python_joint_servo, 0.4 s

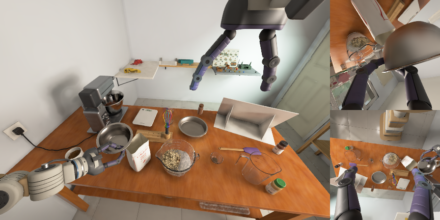R joints 165 -9 -141 74 -67 87 62, 334 -124 614, 0 0 -100, 0 100 0, 126, tips 0 -74 146, 0 74 147. L joints 72 67 -121 134 21 -33 -61, 400 197 273, 72 -51 -47, 69 53 49, 0, tips 0 7 144, 0 -5 145. Torso joints 744. Base. Head 1 38. Camera 101 5 726, 79 2 -62, 3 -100 0
right.servo_j([2.887, -0.152, -2.469, 1.295, -1.167, 1.526, 1.091])
right.gripper.move(0.126)
right.move_thumb(0.000, -0.074, 0.146)
right.move_index(0.000, 0.074, 0.147)
left.servo_j([1.263, 1.174, -2.119, 2.336, 0.375, -0.571, -1.067])
left.gripper.move(0.000)
left.move_thumb(0.000, 0.007, 0.144)
left.move_index(0.000, -0.005, 0.145)
torso.move(0.744)
base.move(0.000, 0.000, 0.000)
head.move(0.025, 0.661)

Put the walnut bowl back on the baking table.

right.servo_j([2.887, -0.152, -2.472, 1.294, -1.165, 1.526, 1.090])
left.servo_j([1.257, 1.306, -2.103, 2.107, 0.306, -0.308, -0.953])
left.move_thumb(0.000, -0.019, 0.128)
left.move_index(0.000, 0.032, 0.117)
